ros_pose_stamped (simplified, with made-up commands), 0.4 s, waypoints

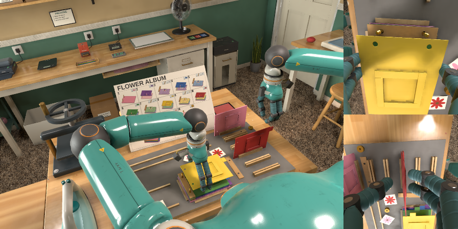R 423 -275 1065, 1 1 -100, -100 1 -1, 22, tips 0 -20 145, 12 19 146, -12 19 147. L 373 35 959, 1 0 -100, 100 -1 1, 111, tips 0 65 147, 12 -63 148, -12 -64 147. Base. Camera -157 262 1638, 78 -23 -59, -35 -93 -10
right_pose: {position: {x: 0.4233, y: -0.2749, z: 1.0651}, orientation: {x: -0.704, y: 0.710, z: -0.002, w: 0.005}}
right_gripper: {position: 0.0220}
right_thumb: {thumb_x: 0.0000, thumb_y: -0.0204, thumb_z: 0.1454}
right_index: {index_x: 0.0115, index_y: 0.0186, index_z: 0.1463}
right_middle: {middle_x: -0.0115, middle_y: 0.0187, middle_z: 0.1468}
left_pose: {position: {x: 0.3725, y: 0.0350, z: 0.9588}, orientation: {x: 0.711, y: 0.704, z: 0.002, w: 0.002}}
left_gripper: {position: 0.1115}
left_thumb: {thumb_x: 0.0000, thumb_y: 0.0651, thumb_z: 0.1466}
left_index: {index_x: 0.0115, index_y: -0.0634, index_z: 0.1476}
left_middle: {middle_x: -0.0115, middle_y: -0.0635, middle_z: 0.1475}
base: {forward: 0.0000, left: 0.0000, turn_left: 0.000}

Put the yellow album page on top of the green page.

right_pose: {position: {x: 0.4234, y: -0.2750, z: 1.0651}, orientation: {x: -0.704, y: 0.711, z: -0.002, w: 0.005}}
right_gripper: {position: 0.0224}
right_thumb: {thumb_x: 0.0000, thumb_y: -0.0205, thumb_z: 0.1454}
right_index: {index_x: 0.0115, index_y: 0.0187, index_z: 0.1462}
right_middle: {middle_x: -0.0115, middle_y: 0.0196, middle_z: 0.1468}
left_pose: {position: {x: 0.3722, y: 0.0410, z: 0.9569}, orientation: {x: 0.711, y: 0.703, z: 0.002, w: 0.002}}
left_gripper: {position: 0.0968}
left_thumb: {thumb_x: 0.0000, thumb_y: 0.0580, thumb_z: 0.1482}
left_index: {index_x: 0.0115, index_y: -0.0583, index_z: 0.1488}
left_middle: {middle_x: -0.0115, middle_y: -0.0578, middle_z: 0.1486}
base: {forward: -0.0001, left: -0.0001, turn_left: -0.001}
